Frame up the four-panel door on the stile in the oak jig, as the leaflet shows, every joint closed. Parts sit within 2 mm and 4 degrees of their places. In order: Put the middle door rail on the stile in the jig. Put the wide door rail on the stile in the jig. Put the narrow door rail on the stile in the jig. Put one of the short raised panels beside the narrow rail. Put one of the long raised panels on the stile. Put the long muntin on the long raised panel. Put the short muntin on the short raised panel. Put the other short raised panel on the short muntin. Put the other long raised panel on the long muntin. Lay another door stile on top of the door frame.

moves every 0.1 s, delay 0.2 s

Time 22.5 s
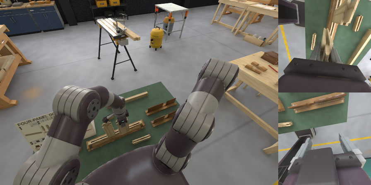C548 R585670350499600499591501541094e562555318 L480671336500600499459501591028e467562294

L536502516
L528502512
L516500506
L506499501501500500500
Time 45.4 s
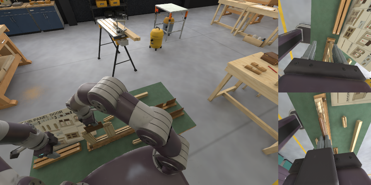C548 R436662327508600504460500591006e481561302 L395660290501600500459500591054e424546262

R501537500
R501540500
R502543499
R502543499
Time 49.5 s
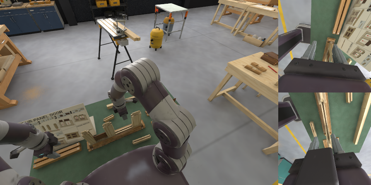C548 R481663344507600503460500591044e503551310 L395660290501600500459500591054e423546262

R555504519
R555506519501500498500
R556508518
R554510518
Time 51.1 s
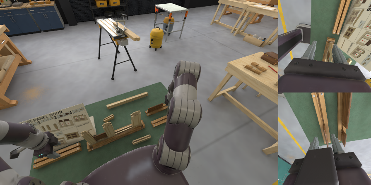C548 R567691375508600503460500591044e552573340 L395660289501600500459500591054e423546262

R540525513
R532521510
R525516508
R514508504
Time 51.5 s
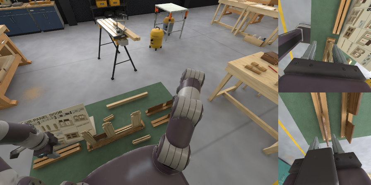C548 R583702381508600503460500591044e562586344 L395660289501600500459500591054e423546262

hold
hold
hold
hold
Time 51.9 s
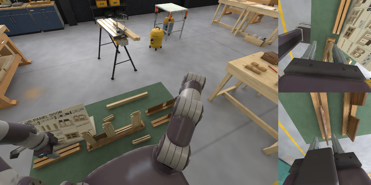C548 R586704382508600504460500591044e564589345 L395660289501600500459500591054e423546262

hold
hold
R499499498
hold
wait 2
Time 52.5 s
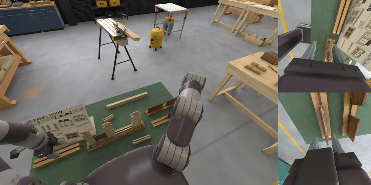C548 R586704382509600504460500591044e564589345 L395660289501600500459500591054e423546262

R497510500
R494522501499500500500
R495524501
R498519500
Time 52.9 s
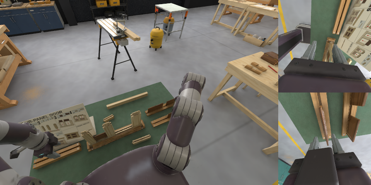C548 R585707383509600504460500591044e564593346 L395660290501600500459500591054e423546262

R500510499
R500503498
hold
hold
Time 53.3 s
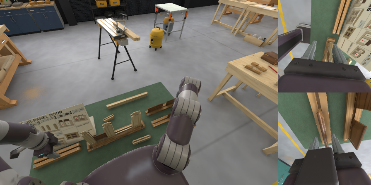C548 R585714383508600502460501591044e564598347 L395660289501600500459500591054e423546262

R499499499500500500460
R499499499500500500460
R500499499500500500464
R500498499
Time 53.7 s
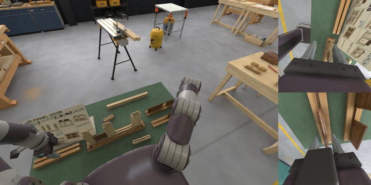C548 R585714383509600503460501591036e564598347 L395660289501600500459500591054e423546262

hold
hold
hold
R499486499
R497472498
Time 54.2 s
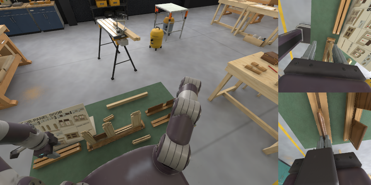C548 R584714383508600503460501591007e564598347 L395660289501600500459500591054e423546262

R488461494
R477458489
R466460485
R458464482
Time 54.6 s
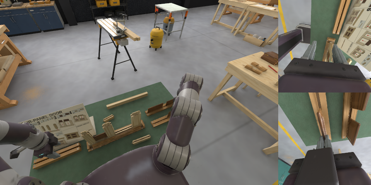C548 R582705382509600503460501591007e562589345 L395660289501600500459500591054e423546262

R454468479
R452471478500500501500
R451473478
R450474478
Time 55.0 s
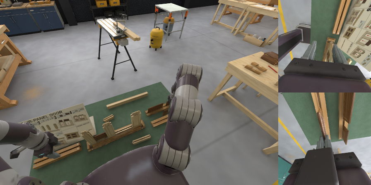C548 R567690375509599503460501592007e552572340 L395660289501600500459500591054e423546262

R449475477
R449477477
R450477478
R450477477
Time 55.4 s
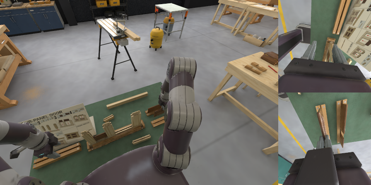C548 R547679367510599504460500591007e538560332 L395660290501600500459500591054e423546262

R450477477
R450477477
R450477477
R449477477
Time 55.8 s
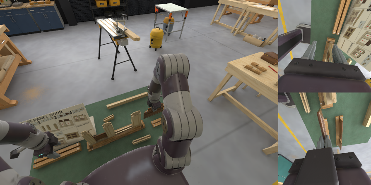C548 R524669357510599504460500591007e524550319 L395660290501600500459500591054e423546262

R449477478
R451477477
R451477477500500502500
R451478478
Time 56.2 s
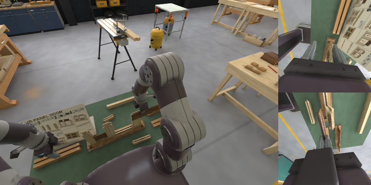C548 R506661349510599504460500591007e518546311 L395660290501600500459500591054e423546262

R453478479
R457480480
R465483484
R473487487
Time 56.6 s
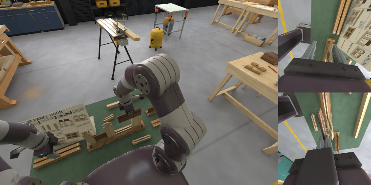C548 R486651340510599505460499591007e512543302 L395660290501600500459500591054e423546262

R485492493
hold
hold
hold
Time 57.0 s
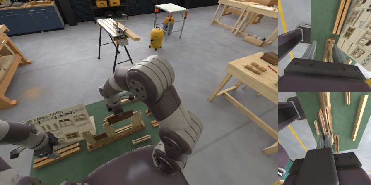C548 R474646335509599505459500591007e509543299 L395660290501600500459500591054e424546262

R501499499
hold
R502499499
hold
hold
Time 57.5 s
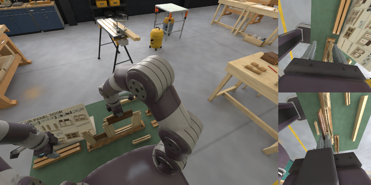C548 R474646335509600504460500591007e509543299 L395660290501600500459500591054e423546262

hold
R498501510
R495504519499500500500
R495508520
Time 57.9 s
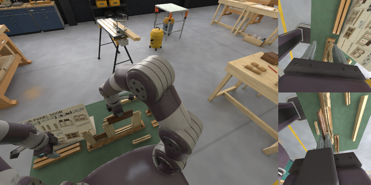C548 R474646336509600504460500591007e509543299 L395660290501600500459500591054e423546262

R497511516
R499512508
R500512502
R501513499
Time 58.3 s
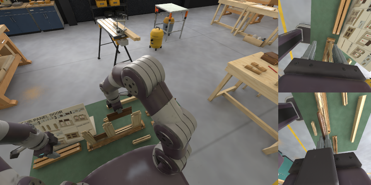C548 R472650343509600503460501591007e505546305 L395660290501600500459500591054e424546262

R501513499
R501513499500500500500
R501513499
R501513499
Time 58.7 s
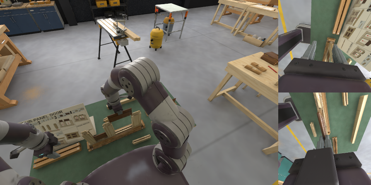C548 R472656344509600503460501591007e503549308 L395660290501600500459500591054e423546262

R502512499
R501507499
R501502499
hold
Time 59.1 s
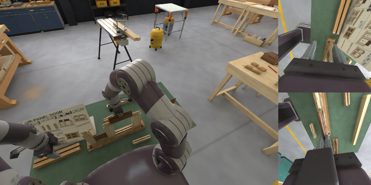C548 R472662343509600503460501591007e500552310 L395660290501600500459500591054e423546262

hold
R501512500
R501527500
R501537499
R501541499
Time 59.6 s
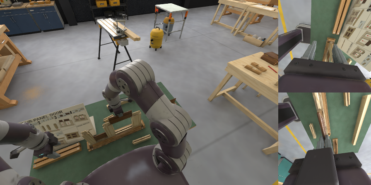C548 R472666344509600503459501591007e498555313 L395660290501600500459500591054e423546262

R501542499
R501542499
R501542499
R501540499
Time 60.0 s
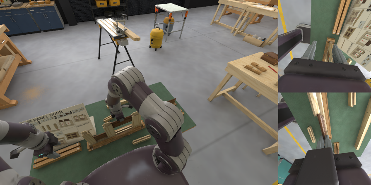C548 R472681344509600503460501591007e493564317 L395660290501600500459500591054e424546262

R501534499
R501528499
R501521499
R501515499
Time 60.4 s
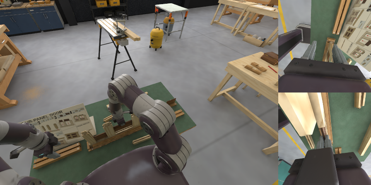C548 R472699343509600503460501591007e486579323 L395660289501600500459500591054e424546262

R501508499 L501499499
hold
hold
hold
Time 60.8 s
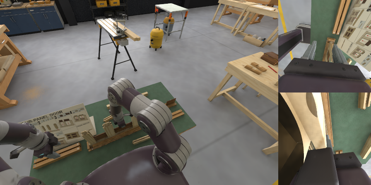C548 R472704343509600504460500591007e485582324 L395660290501600500459500591054e423546262

R501502499500500500540
R501500499500500500540
R501500499500500500540
R501498500500500500511
